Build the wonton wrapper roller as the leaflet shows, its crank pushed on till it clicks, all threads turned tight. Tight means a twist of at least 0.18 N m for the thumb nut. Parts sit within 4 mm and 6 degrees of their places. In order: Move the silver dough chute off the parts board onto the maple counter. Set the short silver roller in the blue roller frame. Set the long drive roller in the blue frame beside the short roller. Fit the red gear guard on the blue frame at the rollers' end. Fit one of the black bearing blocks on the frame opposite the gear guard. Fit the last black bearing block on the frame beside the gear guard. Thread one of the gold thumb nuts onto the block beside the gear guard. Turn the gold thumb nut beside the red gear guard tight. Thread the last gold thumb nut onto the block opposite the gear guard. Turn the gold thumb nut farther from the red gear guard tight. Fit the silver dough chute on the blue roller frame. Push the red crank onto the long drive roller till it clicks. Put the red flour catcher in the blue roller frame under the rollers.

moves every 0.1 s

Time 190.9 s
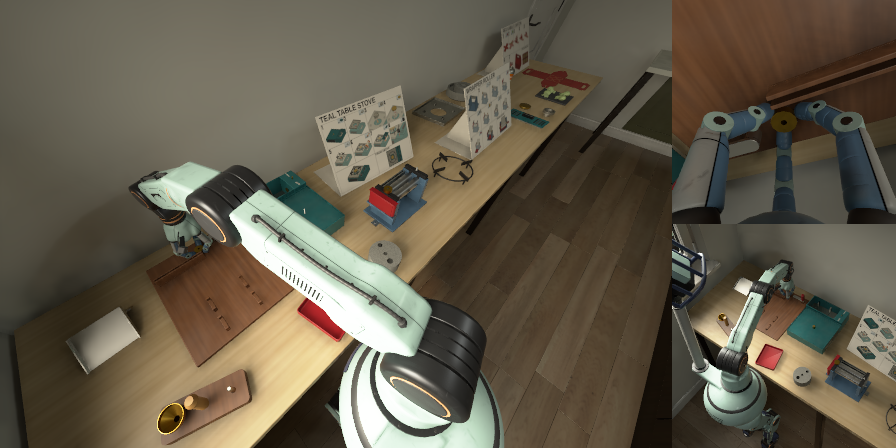C551 R388665363499600500401499513024t500480647i519510647m484510647e457572319

Rt500512495i487493494m511494494
Rt500512495i485492493m513492493
hold
Ri487492493
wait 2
R500494500500499500500
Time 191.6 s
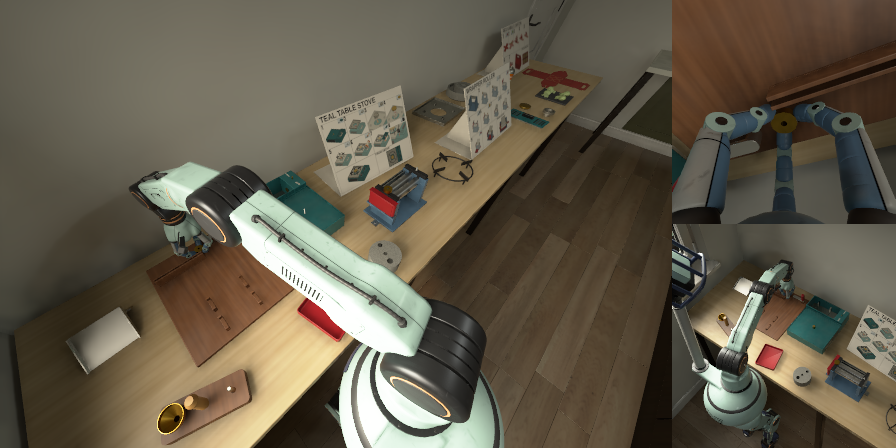C551 R388666363500600500401500513022t500481646i517510646m485509646e457572320

R500488500
R500482500
R500477500500499500500
R499469500
R501462501500499500500
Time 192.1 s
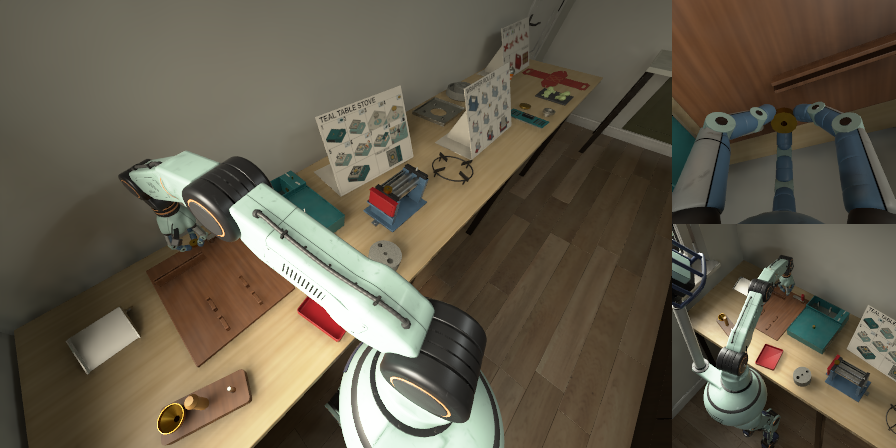C551 R388655363500600500401499511022t500481646i517510646m485509646e458566318

R507453503500498500500
R516449506500496500500
R533459512499495499500i488491494
R548474517499494499500
R555487521500494500500
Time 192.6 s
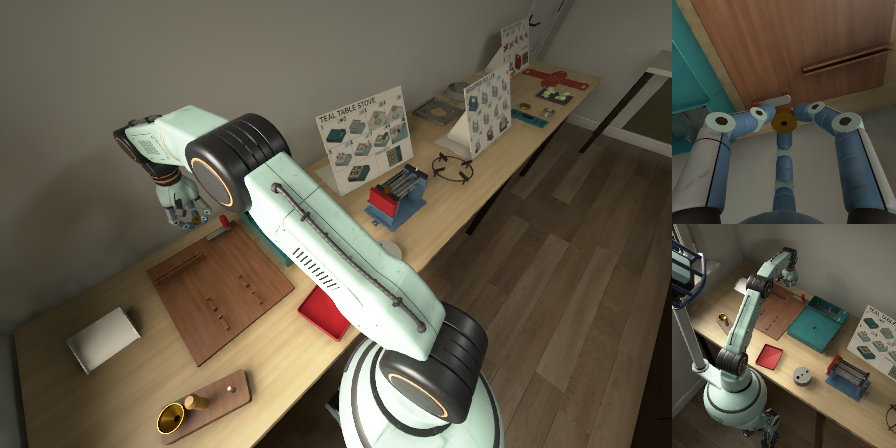C551 R401633368500600500400500504022t500481647i517510646m485510646e469548318

R558494522500494500500
R559497521500494499500
R558496521500494499500
R558496521500494499500m511491494
R559496521499495499500
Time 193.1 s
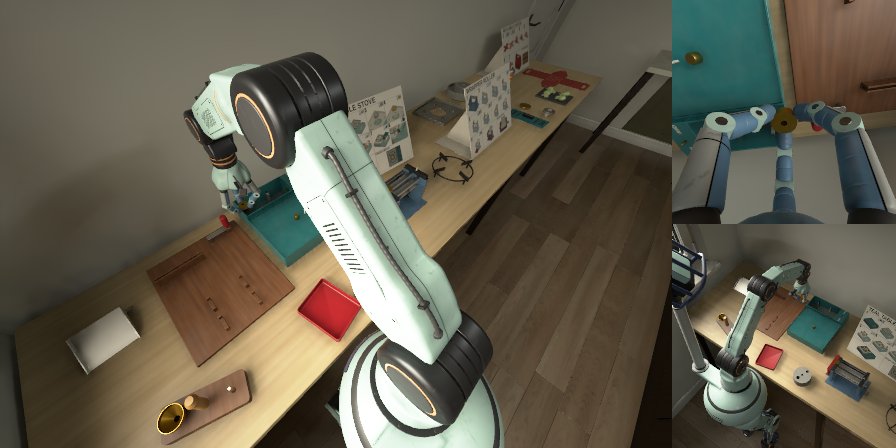C551 R430631378499600500400499493022t500481647i517510646m485510646e487533320

R559497522499495499500
R558497522500494499500
R558497521500494499500
R557496521500494500500
R557496521500494500500
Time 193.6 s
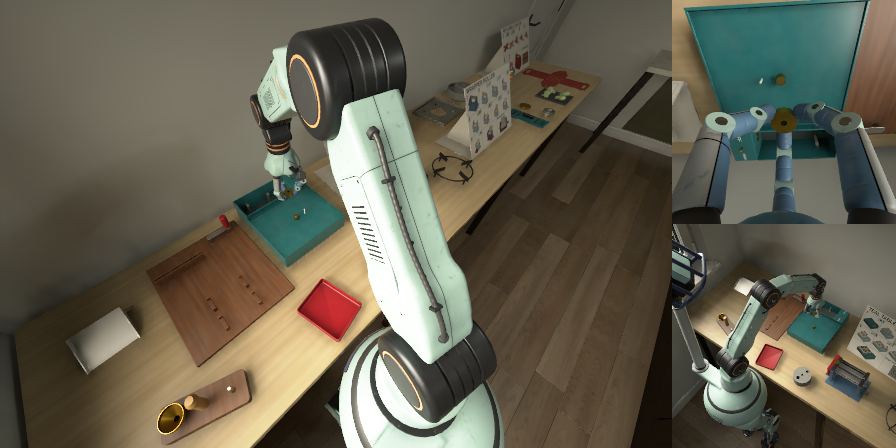C551 R462629390500600500401500483022t500481647i517510646m485509646e502526323

R558496522500494499500
R558497522500494499500
R558497521500495499500
R559496521501495499500
R558496521501494500500
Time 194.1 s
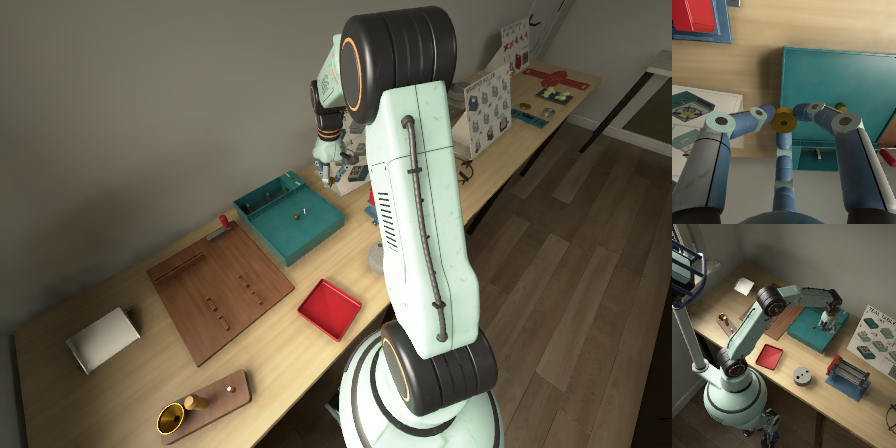C551 R498627402500600500404500471022t500481647i517510646m485509646e515525327

R557497521500494500500
R558497522500494499500
R557497522500494499500
R557497522500494499500
R558497521500495499500
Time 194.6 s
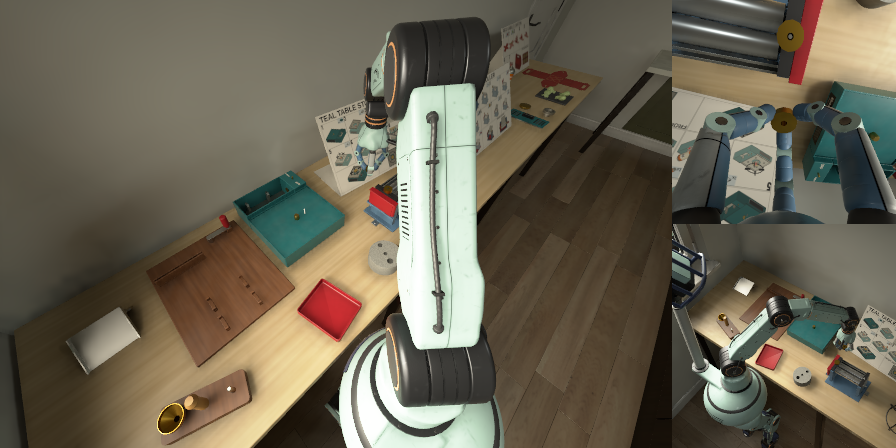C551 R529625414500600500408500460022t500481647i517510646m485509646e528529334

R558497521500495500500
R558497522501494500500
R557497521501494499500
R549498518500495499500
R540501515500496500500
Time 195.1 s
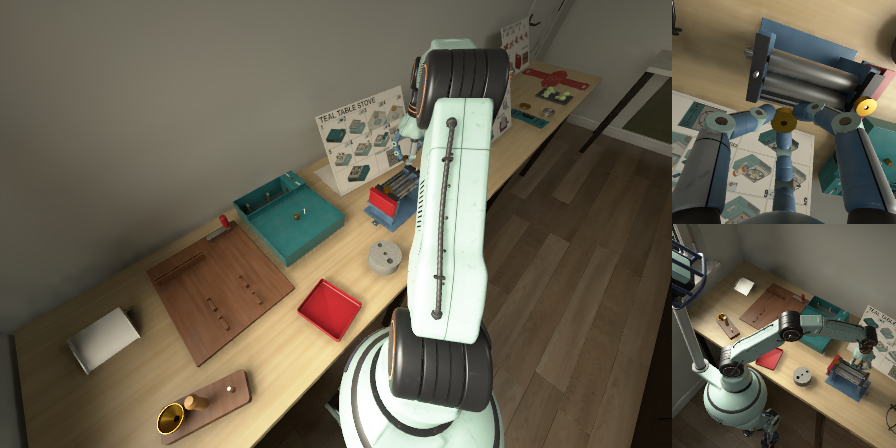C551 R560624424500600500413500451022t500481647i517510646m485509646e542539342

R529504512501496500500
R520507508501497499500
R511510504500498499500
R504511501500498500500
R500507500
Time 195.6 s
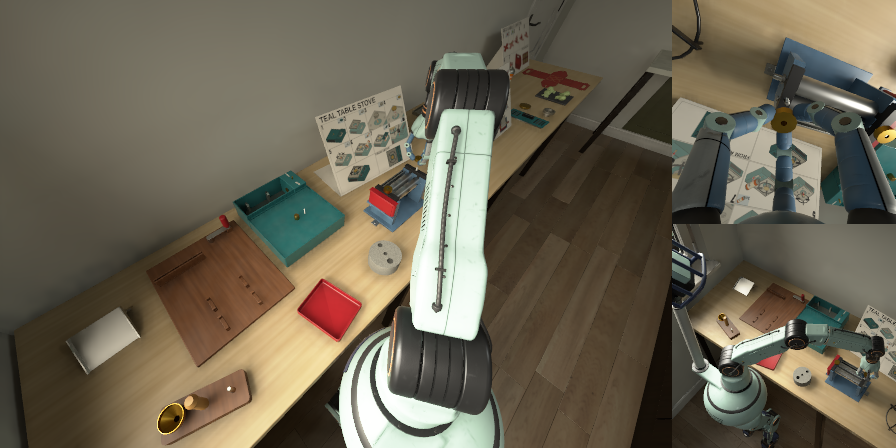C551 R570627428501600500416500446022t500481647i517510646m485509646e547545346

hold
hold
hold
R501503497501500499500
R502507495
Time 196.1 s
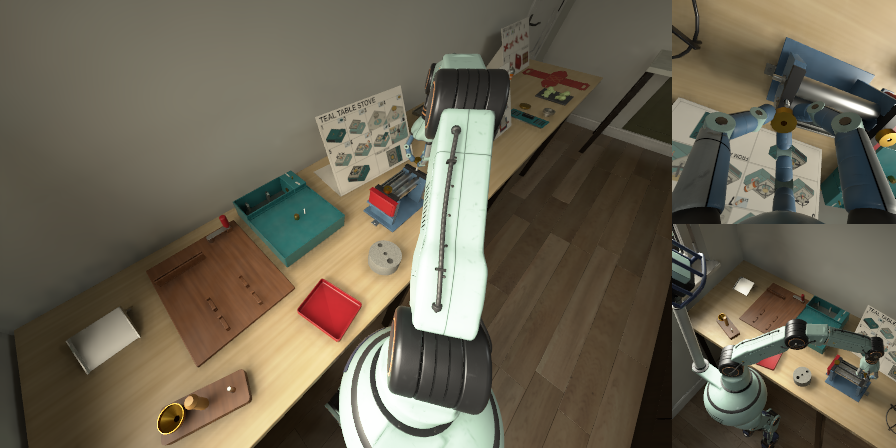C551 R570629427501600501416501446022t500481647i517510646m485509646e547544346

R501507496
R500506499
R500505500
R500504500
R500503500
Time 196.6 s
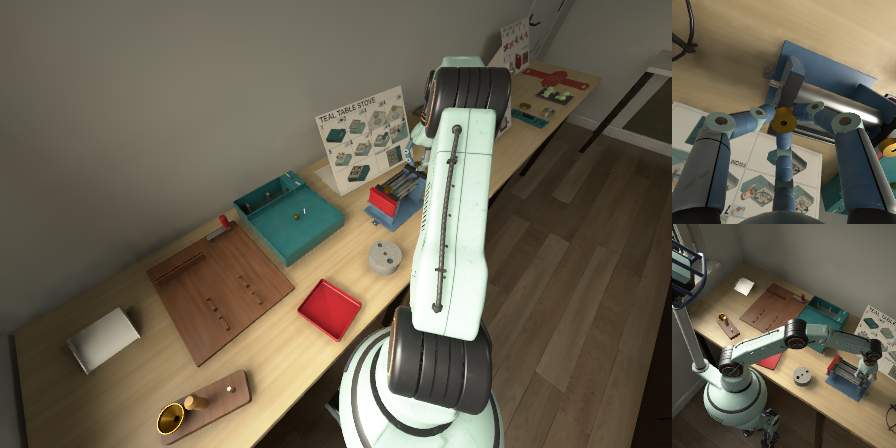C551 R570632426501600501416502446022t500481647i517510646m485509646e547544346

R500503500
R500503500
R500503500
R500502500
R500502500
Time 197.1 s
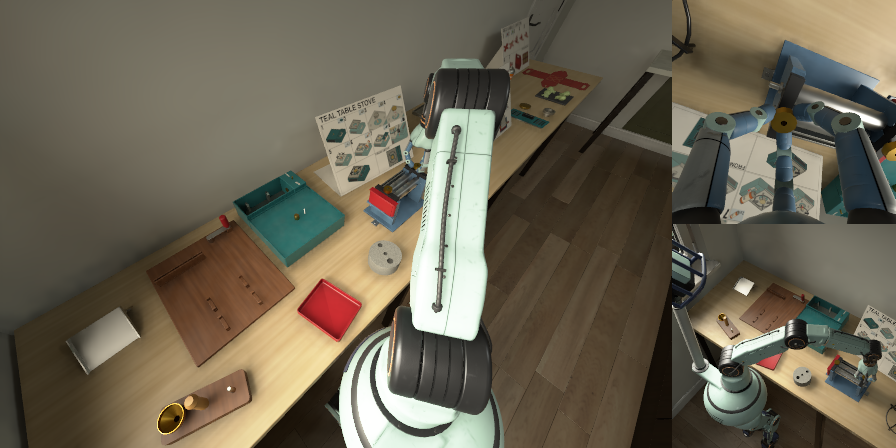C551 R570634426501600501416502446022t500481647i517510646m485509646e547545346

R500502500
R500502500
hold
hold
R500500500500523500500t500514493i485490492m513490492
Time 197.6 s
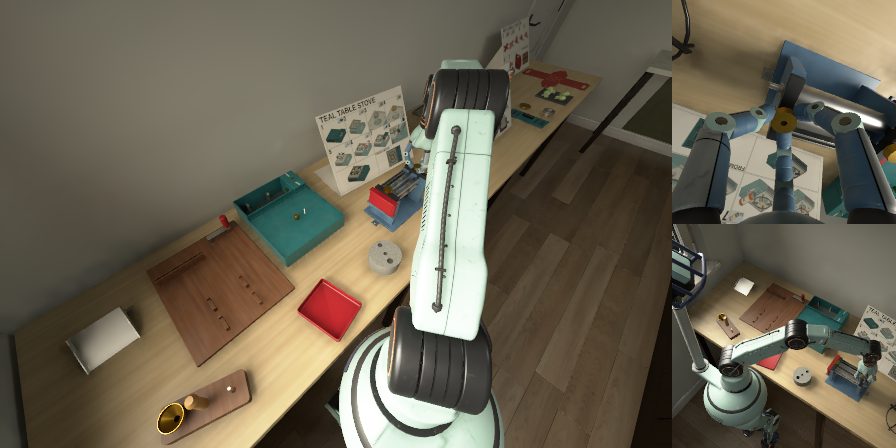C551 R570635427501600501416502446022t500481647i517510646m485509646e547545346

R501500499500545500500t500518491i481487489m518487489
R501500499501553500500i481487488m518487488
R500500499501555500500i481487488
R500500499500554500500
R500500500500554500500
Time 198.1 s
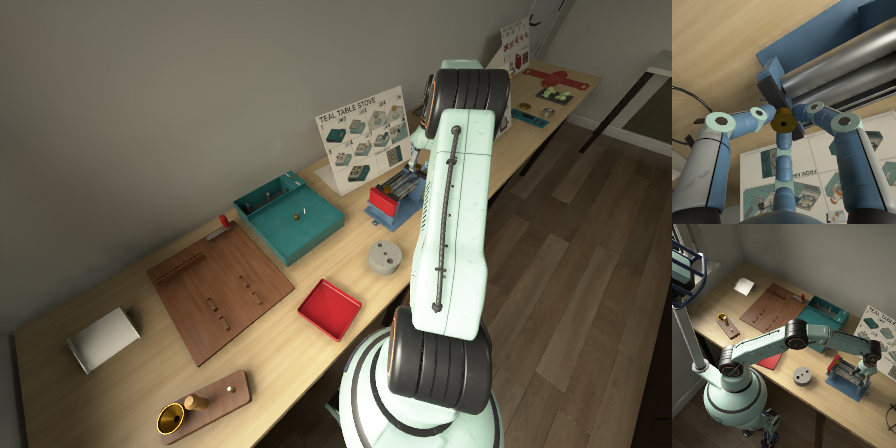C551 R570635426501600501404501527021t500482646i516509646m485509646e547545346

R500500499501554500500
R500500499501554500500
R500500499500554500500
R500500499500555500500
R500500499501555500500
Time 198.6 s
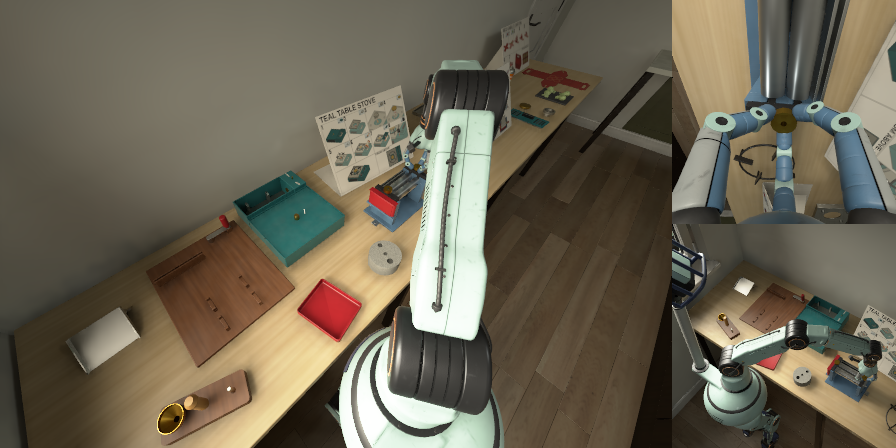C551 R570635426501600500482500598021t500482646i517509646m485509646e547545346

R500500499501554500500
R500500499501554500500
R500500499501554500500
R499500499501555500500
R499500500501555500500
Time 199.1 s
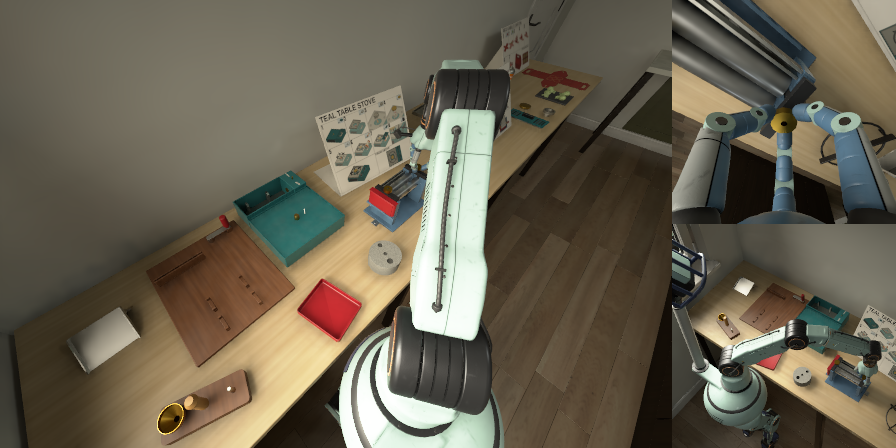C551 R570635426501600501574498568021t500482646i517509646m485509646e548545346

R499500500500555500500m517485488
R500500500500554500500
R500500500501554500500
R499500500501554499500
R500500500501555499500
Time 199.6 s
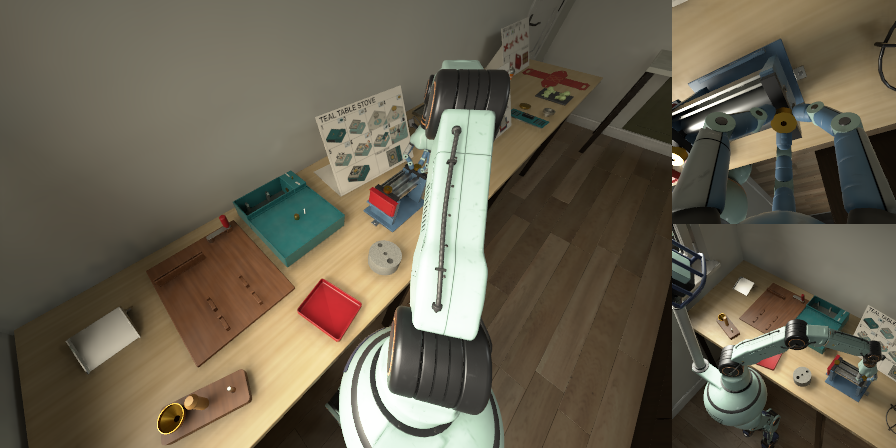C551 R570635426501600501596499473021t500482646i517509646m485509646e548545346

R500500500501555500500
R500500500501554500500
R500500500500554500500t500514494i485490492m513489492
R500500500500554500500t500505498i495497498m505496498
R500500500501550499500t500499500i501500500m499500500
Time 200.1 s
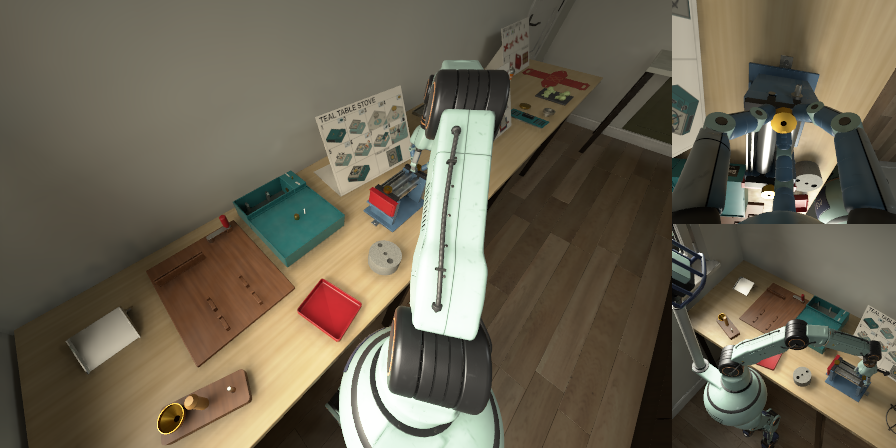C551 R570635426501600501528500404022t500481647i517509646m484509646e548545346

R500500500501532499500t500497500i503501500m497501500
R500501500500511500500t500495500i504502500m496502500
Rt500494500i505504500m494503500
Ri503503500
R500499500500500500500
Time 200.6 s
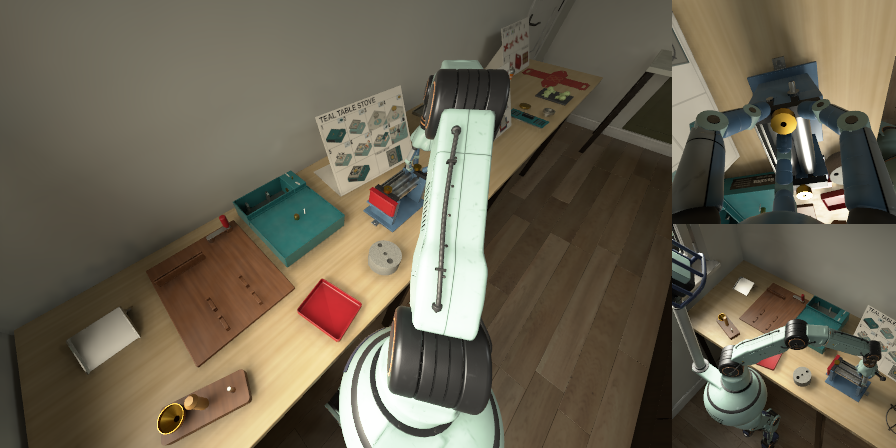C551 R570635426501600501499501400035t500474647i522513646m478512646e547545346

R500499500500494500500
R500499500500473500500
R500500500499454500500
R500500500499446500500
R500500500499445500500
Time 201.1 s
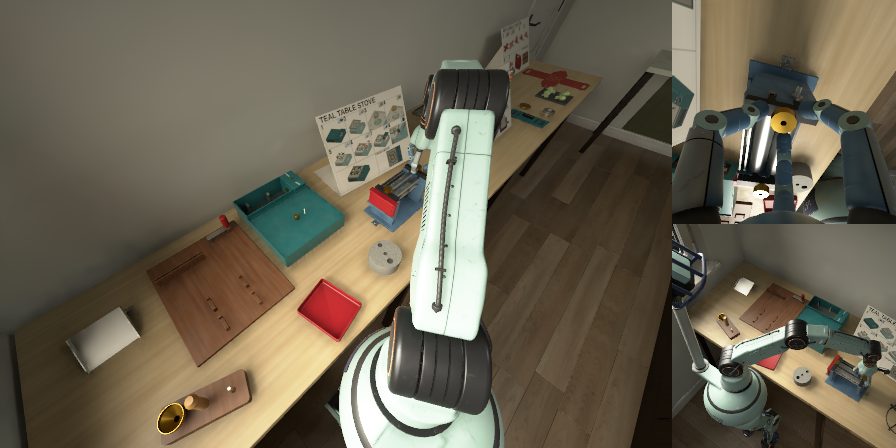C551 R570635426501600501545500411037t500473647i522513646m477513646e547545346

R500499500499446500500
R500500500499446500500
R500500500499445501500
R500500500499445501500
R500500500500445500500
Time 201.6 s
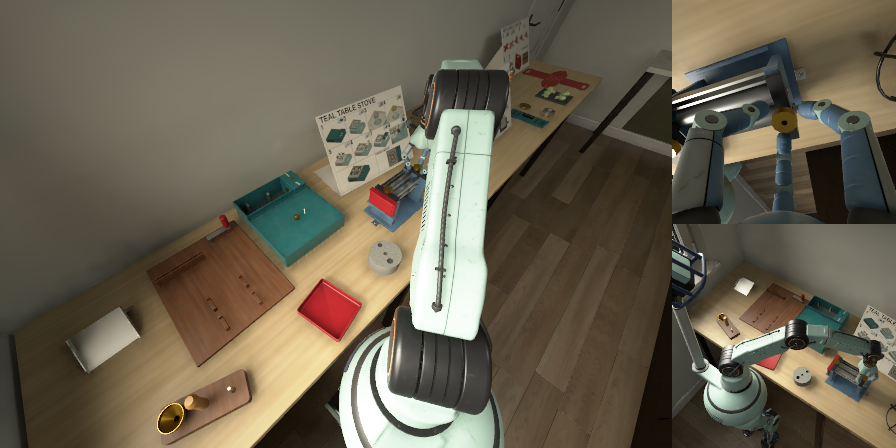C551 R570635426501600500600499492037t500473647i522513646m477513646e548545346

R500500500500445500500
R500500500499445500500
R500500500499445500500
R500500500499446500500
R500500500499446500500
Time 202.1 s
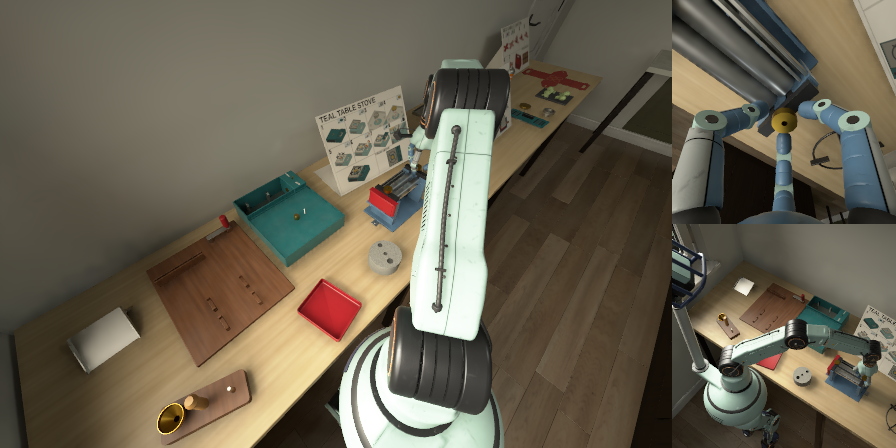C551 R570635426502600501549498587037t500473647i522513646m477513646e547545346

R500500500499446500500
R500500500499445500500
R500500500499444500500
R500500500499446500500
R500500500499446500500
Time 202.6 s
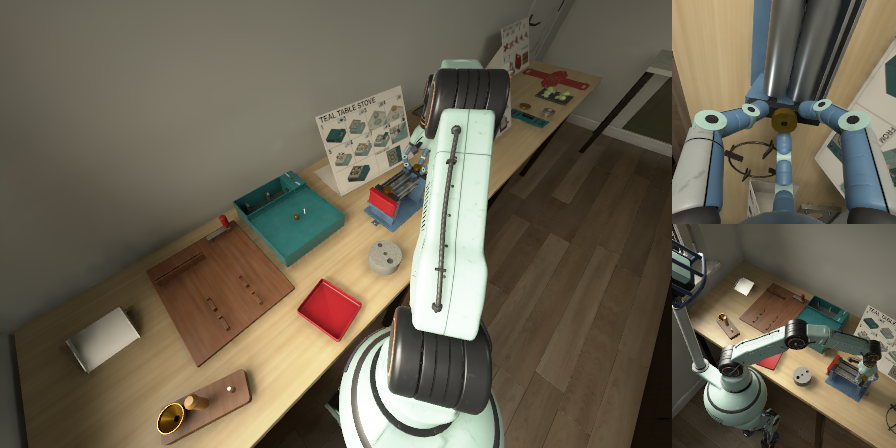C551 R570635426502600501451500587037t500473647i522513646m477513646e547545346

R500500500499445500500
R500500500499445500500
R500500500499445500500
R500500500499446500500
R500500500499445500500
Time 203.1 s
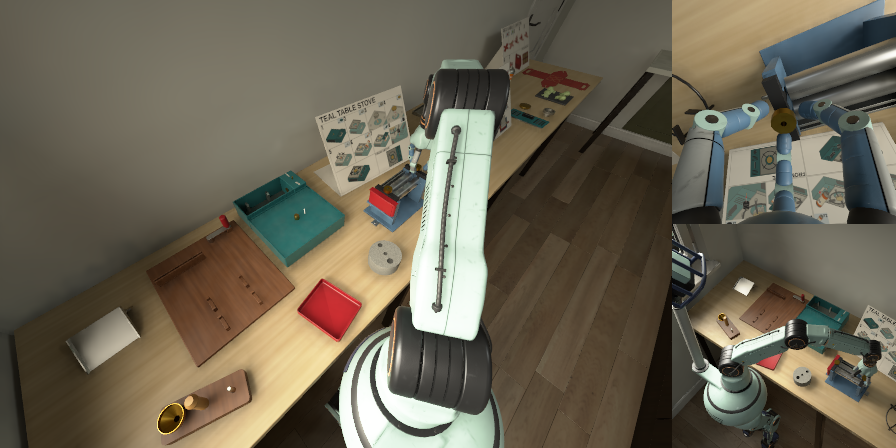C551 R570635426502600501400502503037t500473647i522513646m477513646e547545346

R500500500499445501500
R500500500499445501500t500509500i493496500m507496500
R500500500500445500500t500503499i497498499m503498499
R500500500500451500500t500502500i499499500m501500500
R500500500500472500500t500505500i496498500m504498500
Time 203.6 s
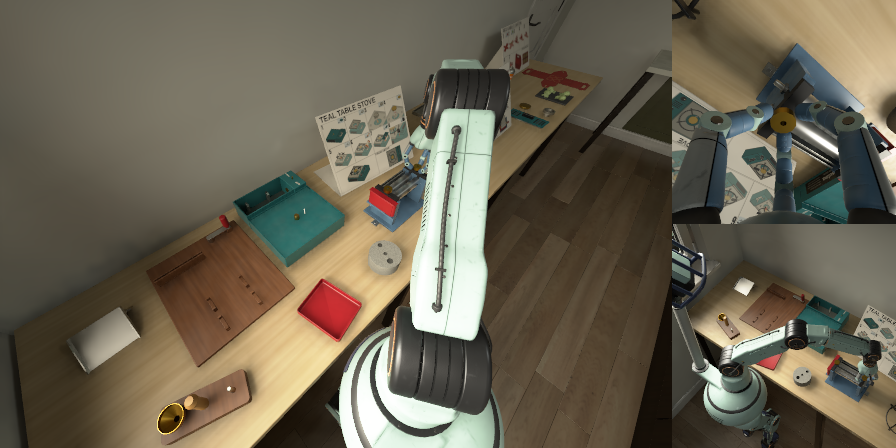C551 R570635426501600501443501418029t500478646i519511646m481511646e547545346

Rt500505500i497498501m503498501
Rt500503500i496498500m504498500
Rt500502499i499499499m501499499
R500500500500507500500t500509496i491494495m509494495
R500500500500527500500t500516493i483490491m517490491
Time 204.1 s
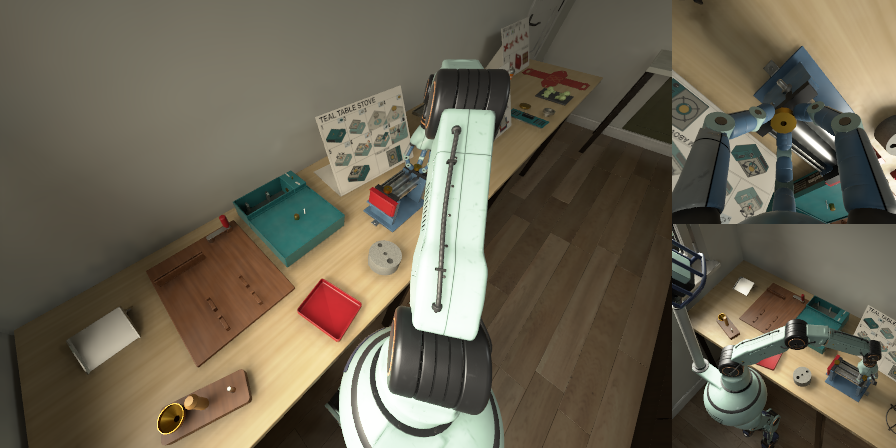C551 R570635426501600501446501416023t500480647i517510646m483510646e548545346

R500500500500546500500t500519491i478488487m521488488
R500500500501554500500
R499500500501554500500m520487488
R499500500501555500500
R500500500500555500500i478490488m519486488
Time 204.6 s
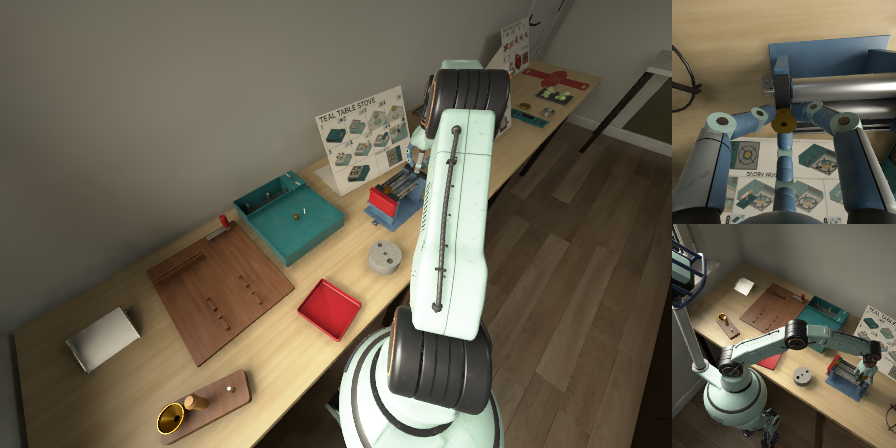C551 R570635426501600501400501495021t500482646i516508646m485510646e547545346

R500500500500555500500
R500500500501555500500
R500500500501555500500
R500500500501556500500
R500500501500555500500
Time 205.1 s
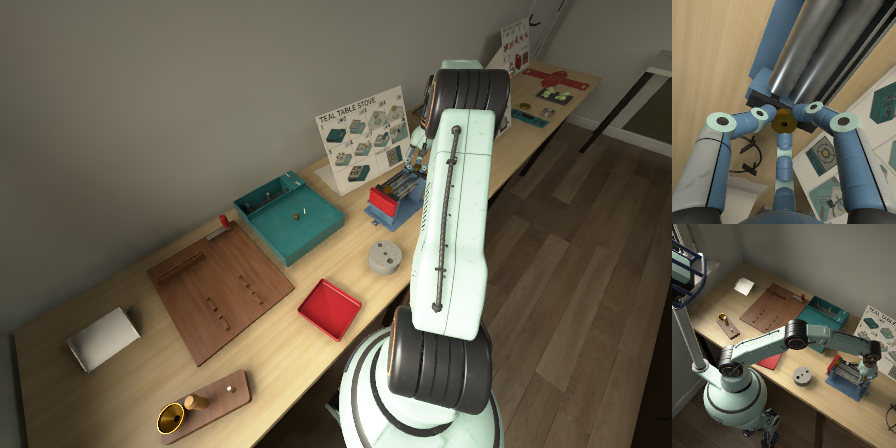C551 R570635426501600501436500577020t500482646i516509646m484510646e548545346

R500500500500555500500
R500500500501556500500
R501500500501554500500
R501500500501555500500i478491488
R501500500501555500500
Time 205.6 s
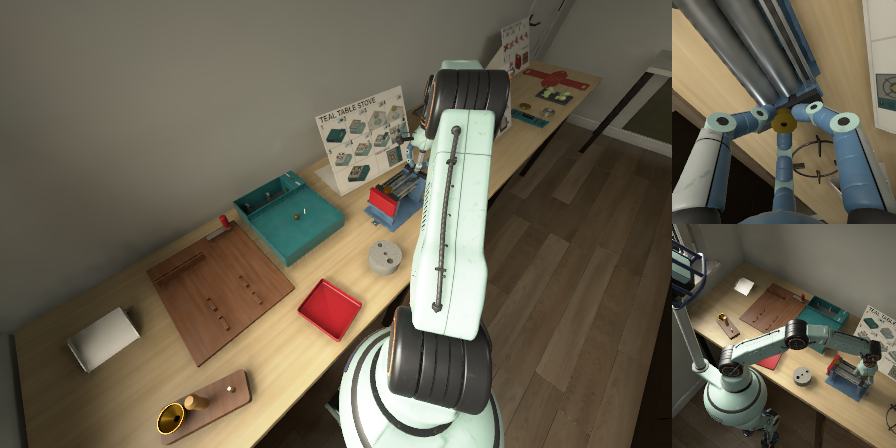C551 R570635426501600501542499591021t500482646i516509646m484510646e548545346

R501500500501555500500
R501500500500555500500
R501500500500556500500
R501500499501555499500
R501500499501554499500
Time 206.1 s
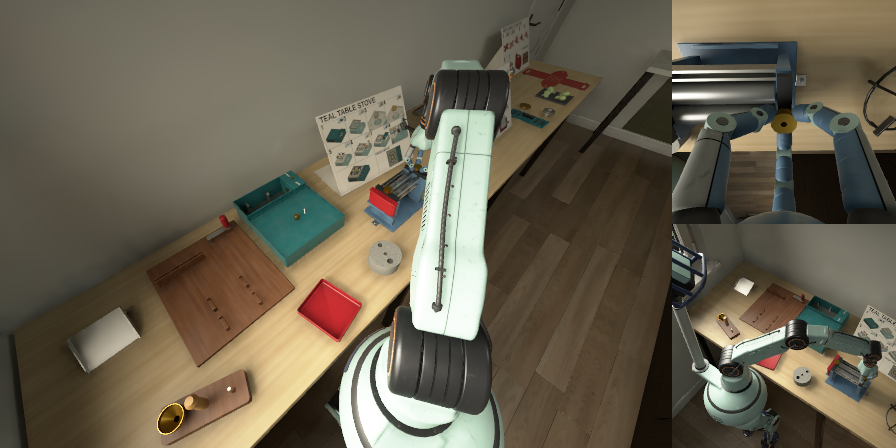C551 R570635426501600501599499510021t500482646i516509646m484510646e548545346

R500500499500555500500
R500500499500556500500
R500500499501555500500
R500500499501555500500
R500500499500555500500t500511495i485494493m513490493
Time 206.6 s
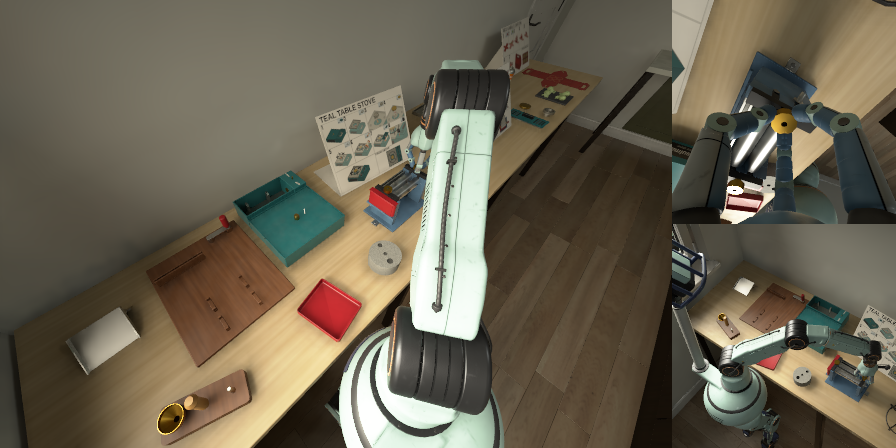C551 R570635427501600501561500420021t500482646i516509646m484510646e548545346

R500500499500555500500t500503499i496499499m503498499
R500500499500548499500t500499500i501501500m499501500
R499500499500528499500t500497500i503502500m497502500
R499500499500509500500t500493500i505503500m495503500
R500500500t500493499i506504499m494503500
